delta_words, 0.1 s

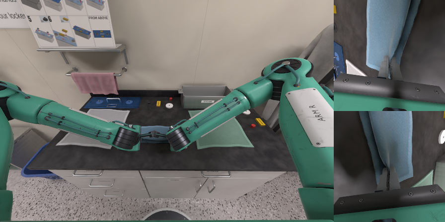R 41 511 357, 0 82 58, 0 -58 82, 4. L -148 509 357, 0 82 58, 0 58 -82, 5. Base. Head 0 41. Camera 539, 0 66 75, 100 0 0

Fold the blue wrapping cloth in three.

R right 0 tipaway 0 open 15 L right 0 open 2
